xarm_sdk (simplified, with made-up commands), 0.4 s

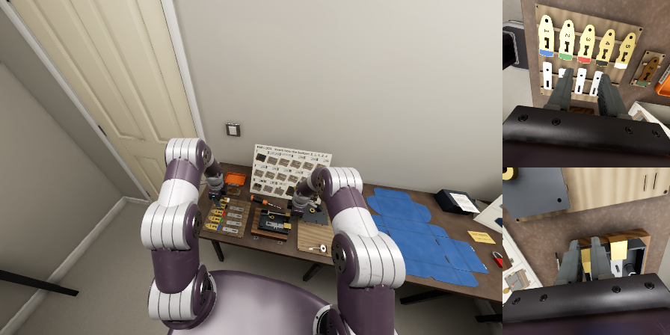R 488 -94 975, 0 5 -100, -100 -2 0, 17. L 459 278 1031, 0 0 -100, 100 2 0, 38. Base. Camera 23 19 1748, 69 15 -70, 22 -98 0
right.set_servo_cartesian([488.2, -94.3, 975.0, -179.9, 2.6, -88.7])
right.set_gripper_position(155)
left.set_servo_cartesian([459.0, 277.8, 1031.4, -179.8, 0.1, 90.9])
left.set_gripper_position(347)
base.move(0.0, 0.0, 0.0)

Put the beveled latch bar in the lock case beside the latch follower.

right.set_servo_cartesian([488.1, -94.0, 973.9, -179.9, 2.7, -88.7])
right.set_gripper_position(66)
left.set_servo_cartesian([459.1, 277.7, 1031.4, -179.8, 0.1, 90.9])
